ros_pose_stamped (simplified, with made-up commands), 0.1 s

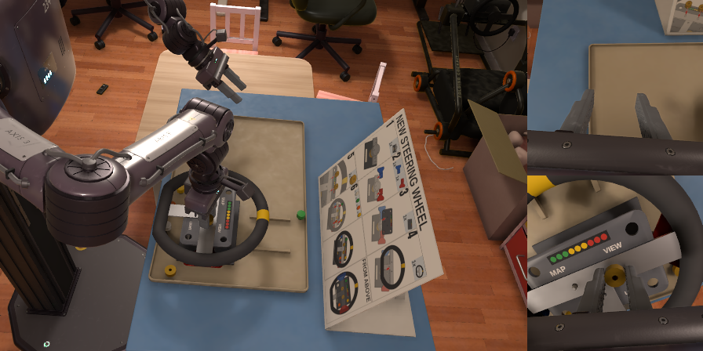R 440 -131 96, 0 0 -100, -32 -95 0, 23. L 478 263 133, 74 -11 -66, -14 -99 0, 48. Base. Camera 520 -713 919, 3 66 -75, 100 4 8
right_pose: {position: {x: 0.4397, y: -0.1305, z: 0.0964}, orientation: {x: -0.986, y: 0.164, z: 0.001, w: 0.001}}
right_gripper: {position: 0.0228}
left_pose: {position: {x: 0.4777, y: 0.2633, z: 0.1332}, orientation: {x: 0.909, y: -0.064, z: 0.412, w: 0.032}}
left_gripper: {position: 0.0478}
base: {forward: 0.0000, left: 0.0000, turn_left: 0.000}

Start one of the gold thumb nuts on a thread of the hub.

right_pose: {position: {x: 0.4409, y: -0.1309, z: 0.0950}, orientation: {x: -0.923, y: 0.386, z: 0.001, w: 0.001}}
right_gripper: {position: 0.0002}
left_pose: {position: {x: 0.4785, y: 0.2633, z: 0.1323}, orientation: {x: 0.909, y: -0.064, z: 0.411, w: 0.032}}
base: {forward: -0.0001, left: 0.0000, turn_left: 0.000}
